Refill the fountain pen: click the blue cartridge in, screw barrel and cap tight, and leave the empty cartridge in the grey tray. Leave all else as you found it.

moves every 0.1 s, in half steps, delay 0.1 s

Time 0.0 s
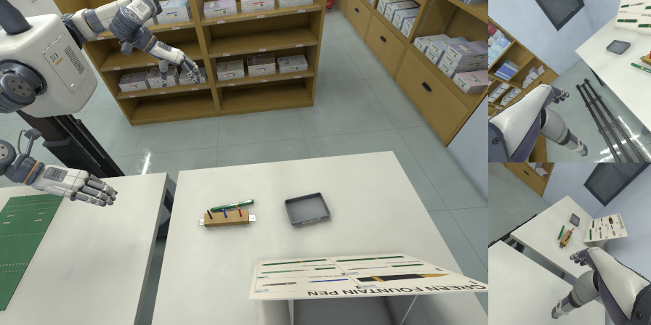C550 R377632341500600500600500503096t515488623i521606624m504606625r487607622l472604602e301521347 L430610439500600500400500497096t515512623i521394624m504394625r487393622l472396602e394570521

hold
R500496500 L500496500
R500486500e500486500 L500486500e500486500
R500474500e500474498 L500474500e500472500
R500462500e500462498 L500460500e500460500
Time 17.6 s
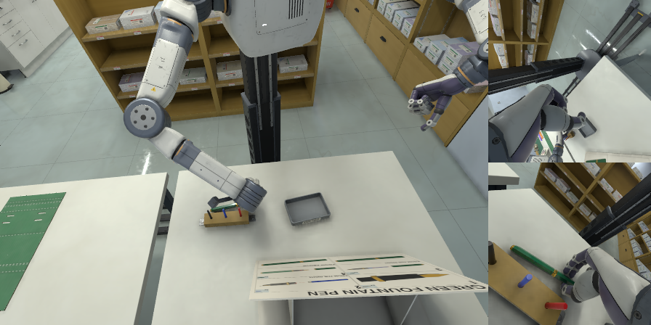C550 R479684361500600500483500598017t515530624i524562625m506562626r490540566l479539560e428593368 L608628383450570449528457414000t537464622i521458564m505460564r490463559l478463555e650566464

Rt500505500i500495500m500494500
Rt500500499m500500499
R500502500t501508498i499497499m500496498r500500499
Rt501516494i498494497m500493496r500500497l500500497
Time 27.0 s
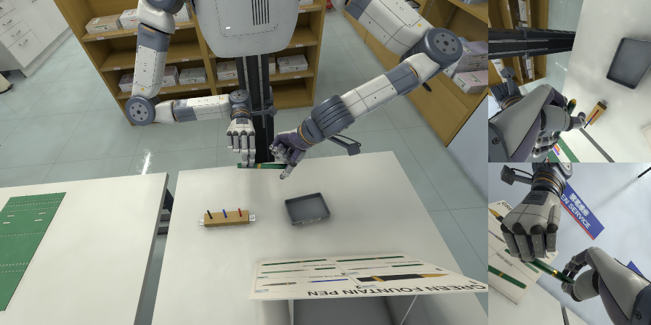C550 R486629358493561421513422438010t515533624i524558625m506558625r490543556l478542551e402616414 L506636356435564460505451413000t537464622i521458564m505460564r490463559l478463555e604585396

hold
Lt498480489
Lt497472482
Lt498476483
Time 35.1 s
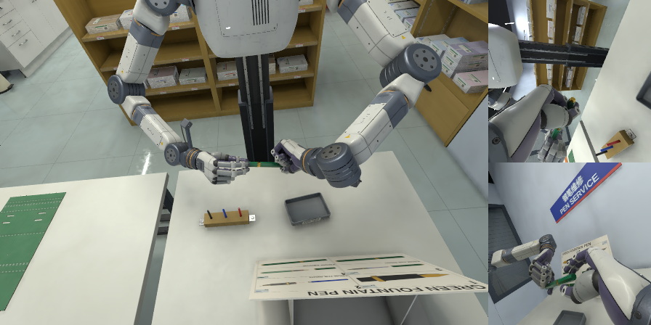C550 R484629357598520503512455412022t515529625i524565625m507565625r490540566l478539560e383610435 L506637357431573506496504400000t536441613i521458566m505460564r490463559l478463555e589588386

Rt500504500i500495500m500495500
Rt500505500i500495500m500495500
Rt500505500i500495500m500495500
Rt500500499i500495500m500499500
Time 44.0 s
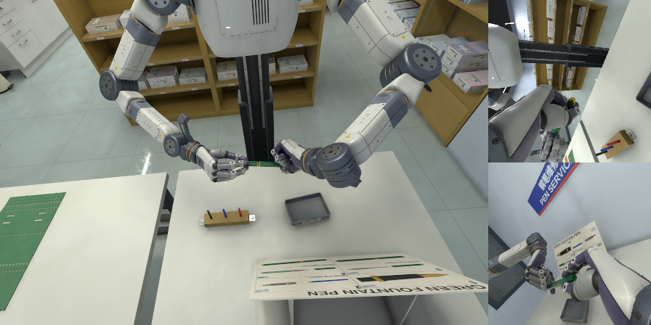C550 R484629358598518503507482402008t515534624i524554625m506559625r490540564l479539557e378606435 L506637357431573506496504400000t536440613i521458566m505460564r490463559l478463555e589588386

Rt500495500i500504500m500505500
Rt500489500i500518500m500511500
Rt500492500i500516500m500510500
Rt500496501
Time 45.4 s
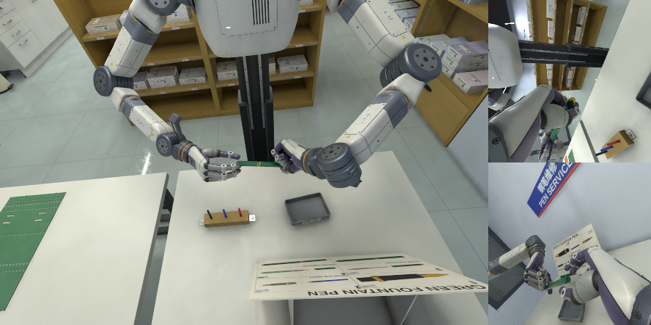C550 R477627358598518503507482402033t515523625i524571626m506571625r490540566l479539559e375602436 L506637357431572506496504400000t536440613i521458566m505460564r490463559l478463555e589588386

R479496499
hold
hold
hold
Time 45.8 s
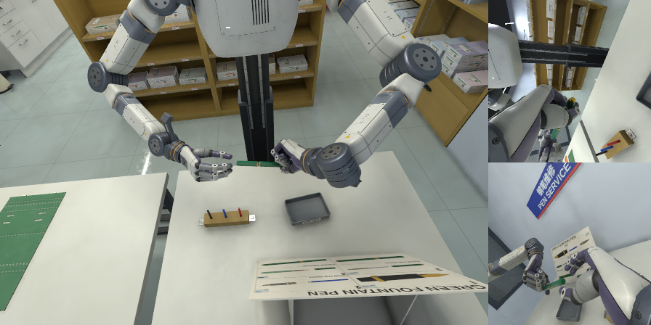C550 R473627358598518503507482402033t515523625i524571626m506571625r490540566l479539559e371599437 L506637357431572506496504400000t536440613i521458566m505460564r490463559l478463555e589588386

hold
R496504499499502496500 L500492498500500492500
R493506498498504492500 L500486498501500485500
L500490498499500488500
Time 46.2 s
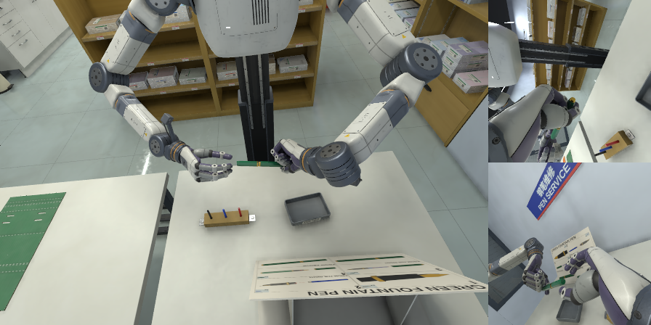C550 R472627358599516503506481402033t515523625i524571626m506571625r490540566l479539559e372599437 L506635357434575506496504400000t536440613i521458566m505460564r490463559l478463555e589587386

hold
R500500500
hold
R502502500
R515504501
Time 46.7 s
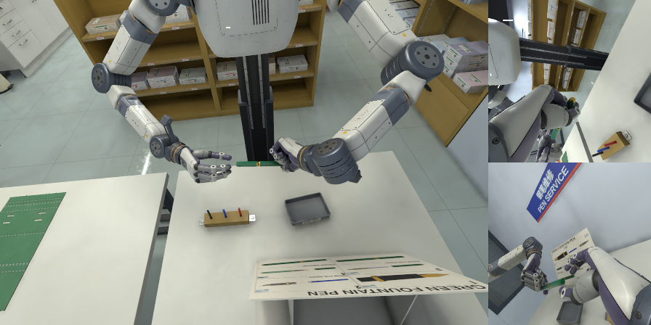C550 R472627357599514502504481402033t515523625i524571626m506571625r490540566l479539559e373601438 L506635356437577506496504400000t536440613i521458566m505460564r490463559l478463555e588585385

R529506501500500498500
R537506499
R537506499
R535506500
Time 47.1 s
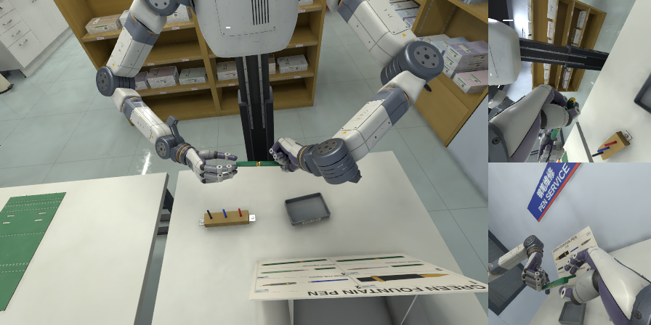C550 R477628358599513502504480402033t515523625i524571626m506571625r490540566l479539559e376604437 L506635357437577506496504400000t536440613i521458566m505460564r490463559l478463555e588586385

R533504500
R521502501
R506502501
hold
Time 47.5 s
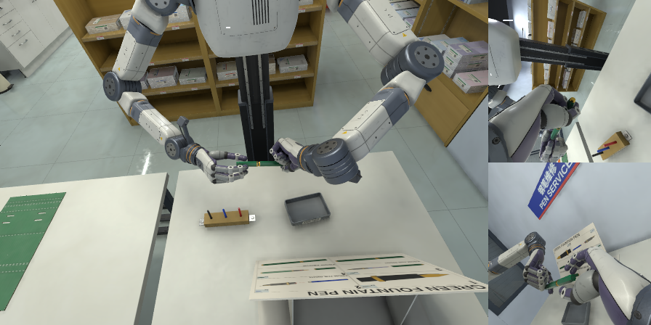C550 R483629357599513502504480402033t515523625i524571626m506571625r490540566l479539559e380607436 L506635356437577506496504400000t536440613i521458566m505460564r490463559l478463555e588586385

hold
Rt500508500i500493500m500495500
hold
Rt500507500i500493500m500495500
Rt500507500i500493500m500495500
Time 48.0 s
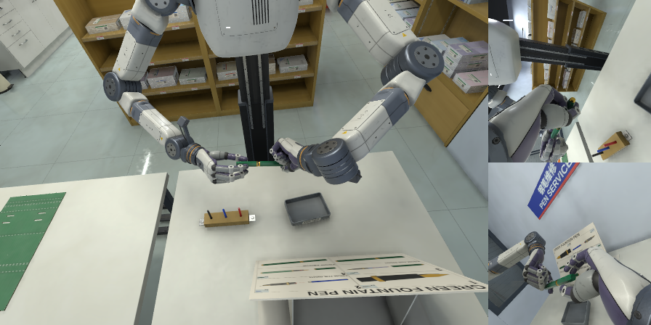C550 R483629357599513502504480402023t515528625i524566626m506567625r490540566l479539559e380608436 L506635356437577506496504400000t536440613i521458566m505460564r490463559l478463555e588586385

Rt500506500i500493500m500495500
Rt500506500i500493500m500495500
Rt500507499i500493499m500495500
Rt500502499i500498499m500495500
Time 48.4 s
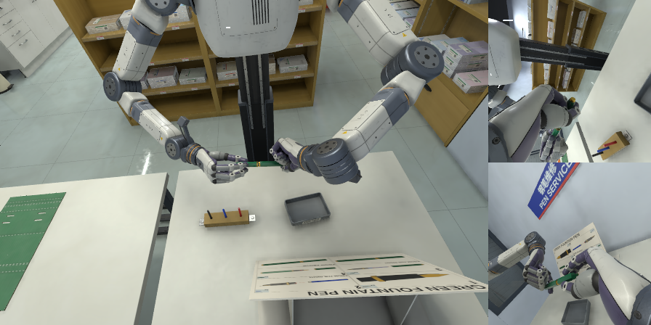C550 R483629357599513502504480402011t515535625i524559626m506561626r490540566l479539559e380607436 L506635357437577506496504400000t536440613i521458566m505460564r490463559l478463555e588586385

Rt500501499m500497500
R500500500492498500500t501510497i499494498m500498498
R500498500452494499500t502517495i498491498m500496497r500500497l500500498
R500498500409488497500l501500497e555548499
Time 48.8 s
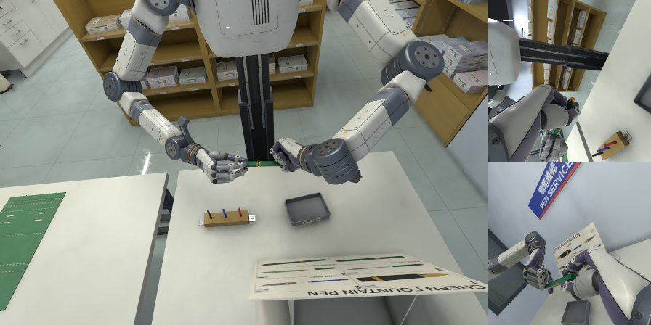C550 R483629358599514502505478402008t515535625i524557626m506559626r490540566l479539559e380608436 L506635357437577506496504400000t536440613i521458566m505460564r490463559l478463555e588585385

R500502500384484497500t501516495i498491497m500494498r500500497
R500502500380484498500t501517494i498489496m500493497r500500497l501501497
R500500498382484498500t502518494r500500497
R500500498382482498500t503519493i497489496m499492496r500500497l500500498 L500500500
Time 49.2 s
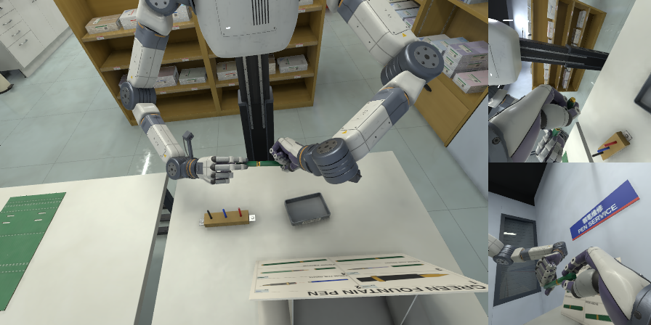C550 R483629358599514501512418444006t514537625i525556626m506559625r490540562l479539556e392617432 L506635357437577506496504400000t536440613i521458566m505460564r490463559l478463555e589586385

R500500498380482498500r500500497l500500498
R500500500380482498500l500500498
R500498500380482498500
R500498498382482498500r500501498l500501498
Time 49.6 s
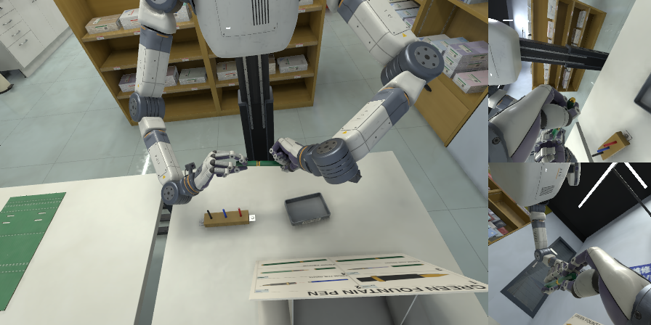C550 R483629358599513501513405528005t514537625i524556626m505559625r490540559l479540553e403617415 L506635357437577506496504400000t536441613i521458566m505460564r490463559l478463555e589586385

R500498498380482498500
R500498498378482499500
R500498498381484500500r499501499l500501499
R498500500380484498500
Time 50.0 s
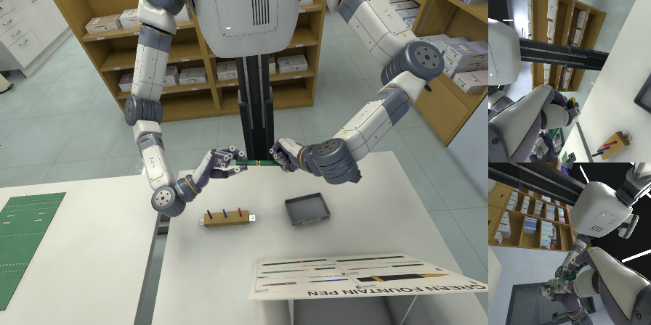C550 R483629358599513501504460591005t514537625i524556626m505559625r490541557l479541551e405612404 L506635356437577506496504400000t536441613i521458566m505460564r490463559l478463555e589586385

R498500500382482498500
R498498500382482498500r500502499
R500498500383484500500e454490532
R500500500383484500500
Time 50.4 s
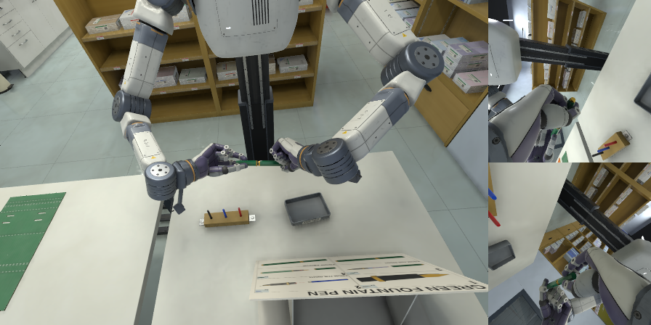C550 R483629358599513502493544589005t514537625i524556626m505559625r490542556l478541551e397607404 L506635357437577506496504400000t536440613i521458566m505460564r490463559l478463555e589586385

R498500500380484498500
R498502500380484498500
R498500500380484498500
R500500500382484498500e464504581
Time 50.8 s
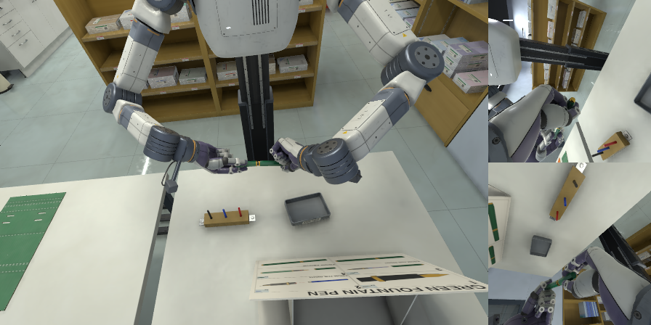C550 R483629358599514502486596523005t514537625i524556626m505559625r490543556l478541551e387606415 L506635357437577506496504400000t536440613i521458566m505460564r490463559l478463555e589586385

R500500500384484497500
R500502500390486498500
R499502502430492499500
R498502500471498499500
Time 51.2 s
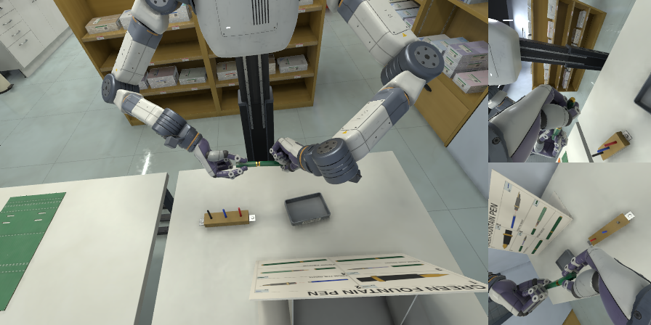C550 R483629358599514503490581442005t514537625i524556626m505559625r490543556l478541551e380607431 L506635357437577506496504400000t536440613i521458566m505460564r490463559l478463555e589586385

R500502498
Rt504513495i498491496m501495498
hold
R496502501t504514496
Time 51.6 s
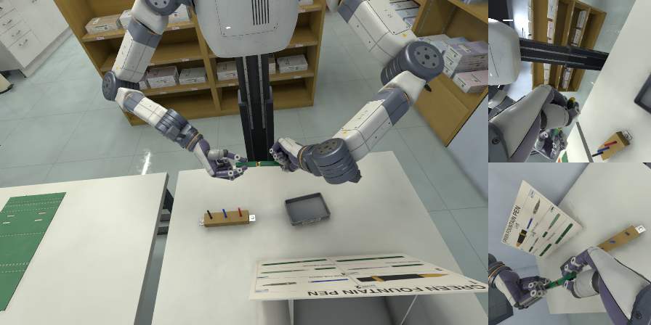C550 R483629358599514502491573432006t514537625i524556626m506559625r490543556l478541551e379607434 L506635356437577506496504400000t536440613i521458566m505460564r490463559l478463555e589586385

R494500499i498491497
R491500498
R493500498
R496500499
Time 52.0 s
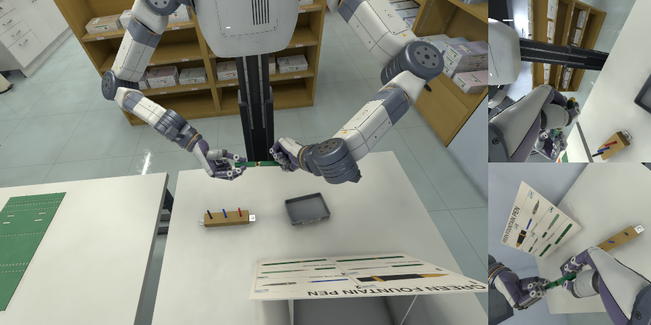C550 R482629358599514502491573432006t515537625i525556626m506559625r490543556l478541551e379606434 L506635357437577506496504400000t536440613i521458566m505460564r490463559l478463555e589586385

hold
hold
hold
R475496500
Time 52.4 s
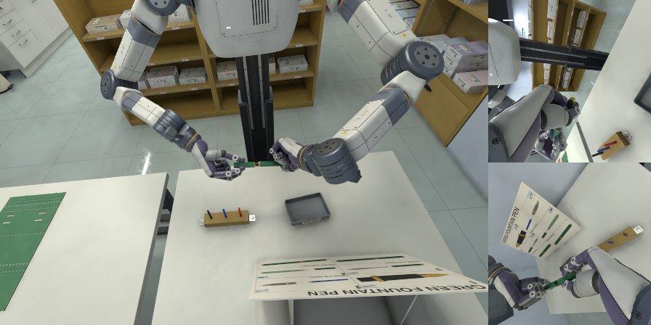C550 R481629358599514502491573432006t515537625i525556626m506559625r490543556l478541551e378606434 L506635357437577506496504400000t536440613i521458566m505460564r490463559l478463555e589586385

R452494499
R440492500t504515495
R441494502505502497500t504514495
R446500505526512479500
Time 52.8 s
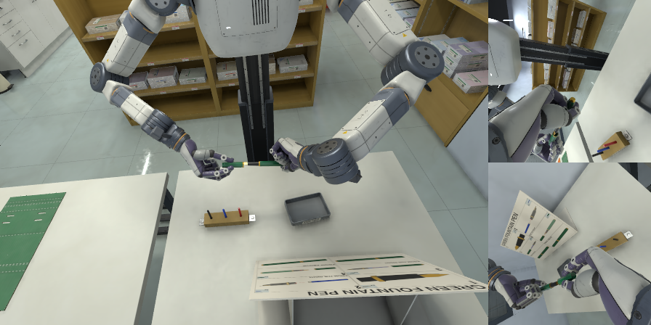C550 R472628358599514501491573433006t515537625i525556626m506559625r490543556l478541551e372600436 L506635357437577506496504400000t536440613i521458566m505460564r490463559l478463555e589586385

R453506511548522462500
R463512517562528452500t503515495
R470514520566530451500t503514496e500504543
R476516520569532452500
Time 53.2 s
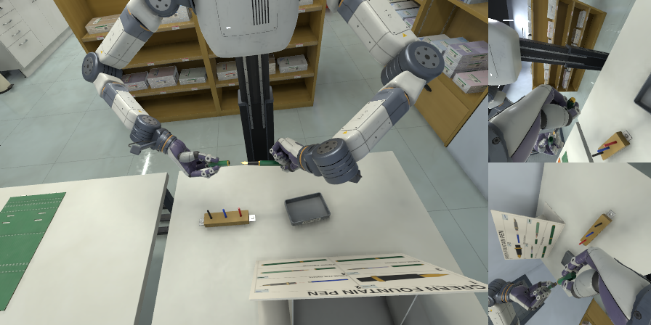C550 R463629359598489485505593463006t515537625i525556626m506559625r490543556l478541551e367593441 L506635357437577506496504400000t536440613i521458566m505460564r490463559l478463555e589586385

R479516522571532454500
R479516522570532456500
R479516524572530458500
R483514525573530460500
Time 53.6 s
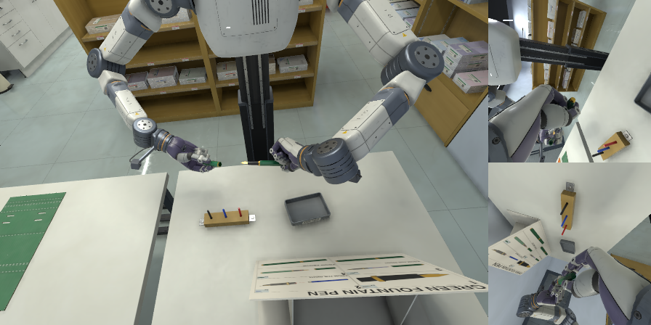C550 R457631363584474453534594508006t515537625i525556626m506559625r490543556l478541551e367594450 L506635357437577506496504400000t536440613i521458566m505460564r490463559l478463555e589586385

R483512523573530462500
R483512523573530464500
R483512523573530464500
R485514522576532465500
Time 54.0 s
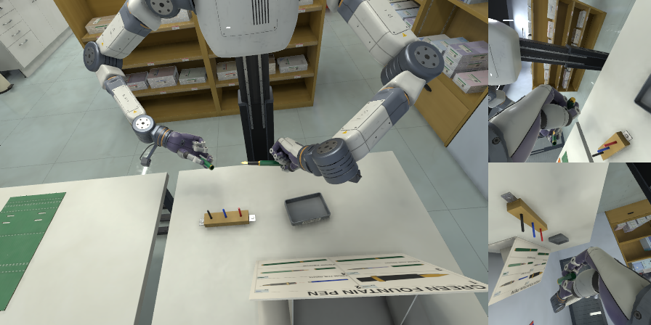C550 R452635366564487425562566542006t515537625i525556626m506559625r490543556l478541551e365590454 L506635357437577506496504400000t536440613i521458566m505460564r490463559l478463555e589586385

R484512520574532468500
R484512518574532468500
R484514518576534465500
R483514516574534468500
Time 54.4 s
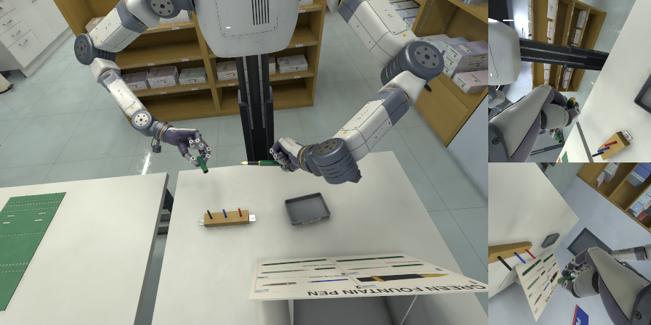C550 R448639370545519413585521548006t515537625i525556626m506559625r490543556l478541551e361583455 L506635357437577506496504400000t536440613i521458566m505460564r490463559l478463555e589586385

R483514514575534469500
R483516514575536471500t504515495
R484518512573540472500
R484520512570544475500
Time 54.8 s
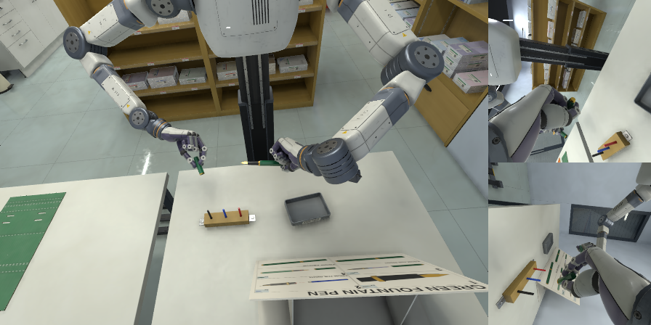C550 R444643374531557424595480524006t515537625i525556626m506559625r490543556l478541551e358576453 L506635357437577506496504400000t536440613i521458566m505460564r490463559l478463555e589586385

R486522512567550480500
R488522511564558484500
R488524509561564489500
R488528509558566492500i497490496
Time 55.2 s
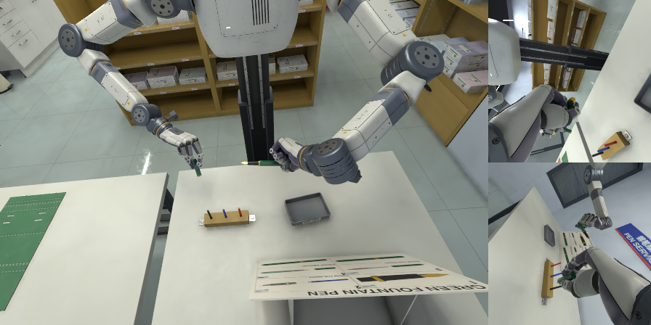C550 R441649377517585450590466473006t515537625i525556626m506559625r490543556l478541551e357573452 L506635357437577506496504400000t536440613i521458566m505460564r490463559l478463555e589586385

R488532509556568495500t504516494
R485538508555570499500t504518493i497489495m499493497
R485546506551568500500t504519493i497488496
R487564507539554501500i497488495
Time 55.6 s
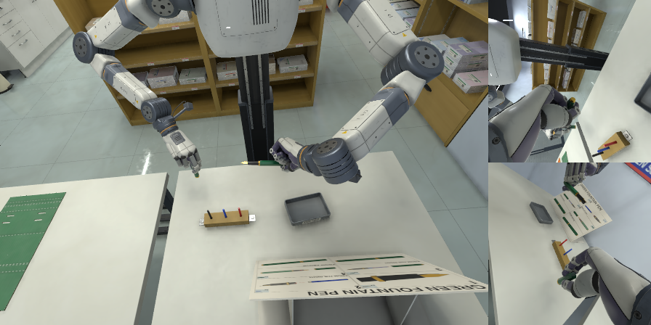C550 R437657380503599484562485423006t515537625i524557626m506559625r490543556l478541551e361582456 L506635357437577506496504400000t536440613i521458566m505460564r490463559l478463555e589586385

R488582509528538504500i497487495
R491580506513520503500
R496560501
R500534500
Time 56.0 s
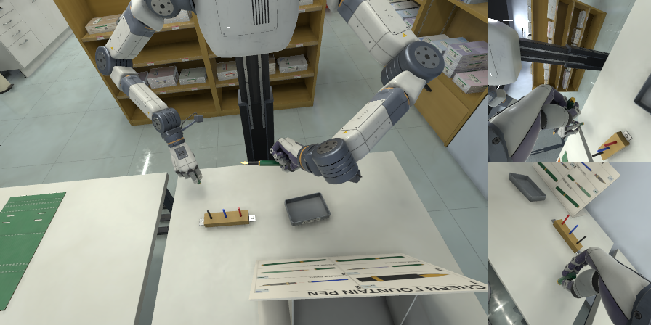C550 R435673382501600500542500409005t515537625i524557626m506559625r490543556l478541551e370596460 L506635357437577506496504400000t536440613i521458566m505460564r490463559l478463555e589586385

hold
R500500500
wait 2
R498504500
R498508500
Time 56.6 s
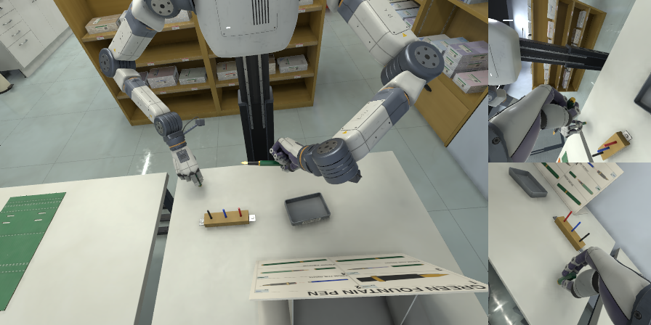C550 R435675382501600500542499409005t515537625i524557626m506559625r490543556l478541551e371598461 L506635357437577506496504400000t536440613i521458566m505460564r490463559l478463555e589586385

R500508500
R500506500
R500508500
R500508500
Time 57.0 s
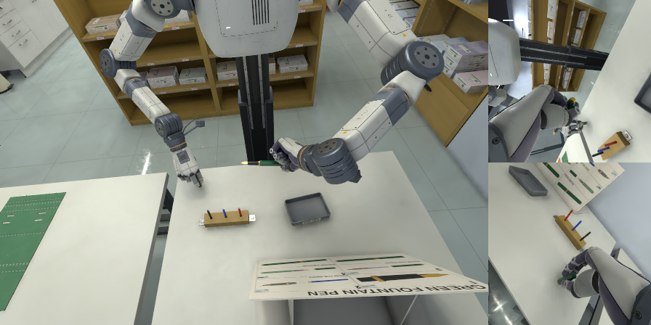C550 R435677382501600500542499409005t515537625i524557626m506559625r490543556l478541551e372598461 L506635357437577506496504400000t536440613i521458566m505460564r490463559l478463555e589586385

R500508500
R500500500
hold
hold
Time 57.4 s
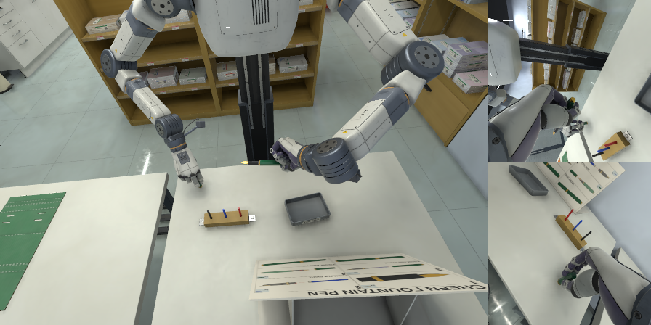C550 R435677383501600499542499409005t515537625i524556626m506559625r490543556l478541551e372599461 L506635357437577506496504400000t536440613i521458566m505460564r490463559l478463555e589586385

Rt503518493
hold
hold
Rt502511496i498493497m500496498
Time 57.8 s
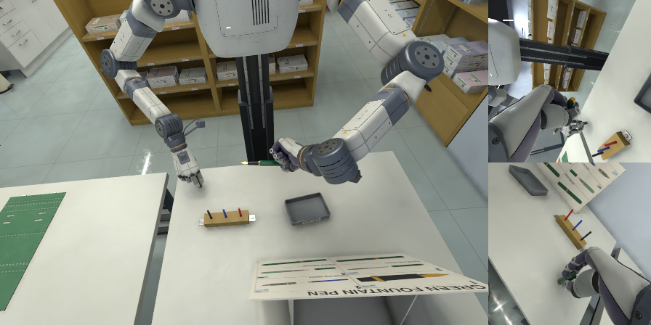C550 R435677382501600500542499409005t515537625i524556626m506559625r490543556l478541551e372599461 L506635357437577506496504400000t536440613i521458566m505460564r490463559l478463555e589586385

Rt500502500i500499500m500499500
Rt500498500i500502500m500502500
R500496500t500497500i500504500m500504500
R498480500t501492500i500509500m500508500r500499501l500499501
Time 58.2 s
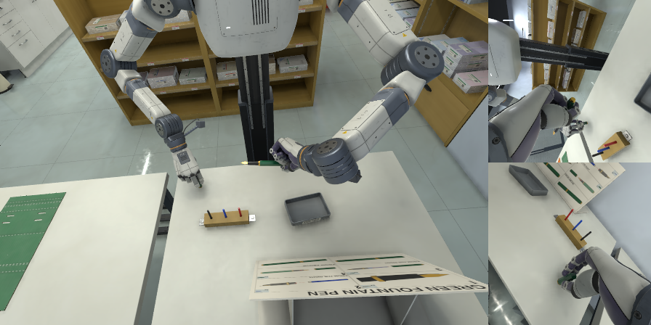C550 R435677382501600499542499409008t514535625i524557626m506559625r490543556l478541551e372599461 L506635357437577506496504400000t536440613i521458566m505460564r490463559l478463555e589586385

R500460500t501487499i501515499m500515500r500499502l501497503
R500448500t500490499i499510499m500508500r500498506l500499504
R500444502t500495500i499504500m501502500r500499504l500499503
R500438500t500499500r500499506l500500506
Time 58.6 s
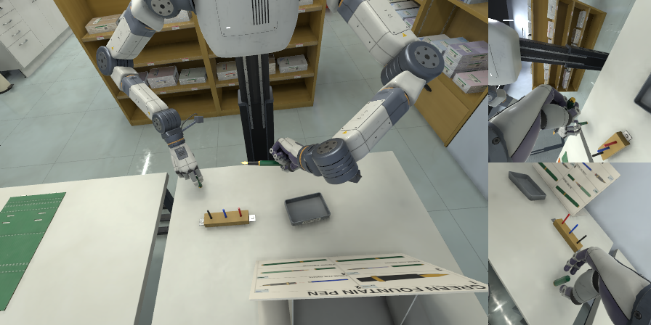C550 R435670382501600499542499409032t515524624i525571625m506572625r490542558l478539553e369595461 L506635357437577506496504400000t536440613i521458566m505460564r490463559l478463555e589586385

R500438500i500499500r500499505
R500460500
hold
Rr500500501l501500501
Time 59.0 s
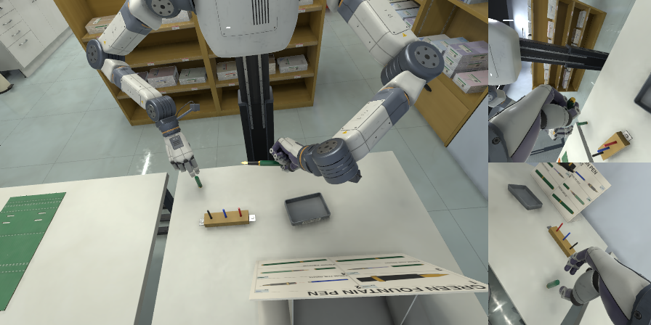C550 R435659383500600499542499409032t515524624i524570625m507570625r490540565l478539559e365589459 L506635357437577506496504400000t536440613i521458566m505460564r490463559l478463555e589586385

hold
hold
Rt515505500i501511501m500505502r500500501
Rt540525492i502533497m500523504r499500517l500499504
Rt550545477i503557484m499557496r496526548l496507529
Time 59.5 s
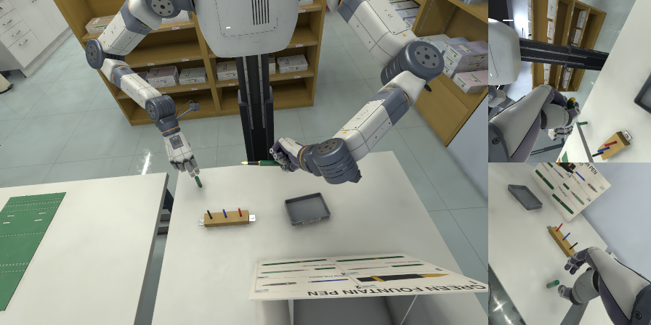C550 R435659382501600499542499409034t524526625i524577626m507573627r490540567l479539560e365589459 L506635357437577506496504400000t536440613i521458566m505460564r490463559l478463555e589586385

Rt535559461i501554477m498570479r492578546l487539544
Rt501559457i501538477m498550479r493598515l478575524
Rt489538470r496576484l481573497
Rt489516488i500504496m499509492r501524488l494537488
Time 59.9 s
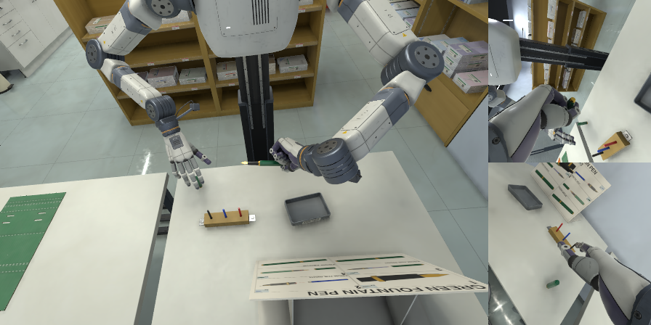C550 R435659382501600500542499409033t567594580i527639602m505645610r482625614l460594603e365589459 L506635357437577506496504400000t536440613i521458566m505460564r490463559l478463555e589586385

Rt495501501i499478515m500496503r501503497l500511492
Rt499489512i496430516m500450519r502473515l502495504
Rt493478520i494407481m501402499r504423506l508458513
Rt482470522i495429449m501406457r506404467l517425491
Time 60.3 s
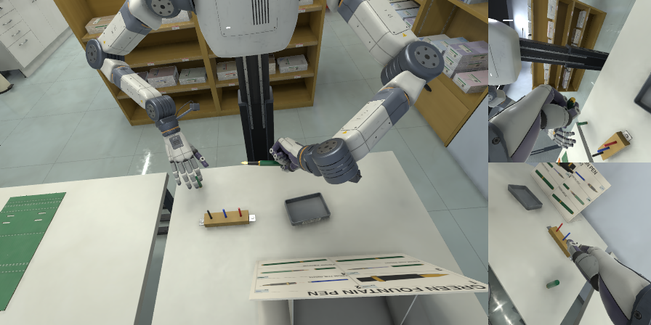C550 R435659382500600499542499409000t558596583i524591620m505616624r484621615l459612595e365589459 L506635357437577506496504400000t536440613i521458566m505460564r490463559l478463555e589586385

Rt479477514m500446442r505433441l518433460
Rt484486508r502478450l516468452
Rt494494501i500500494l505496472
Rt498496501i500501496m500500493l501501491
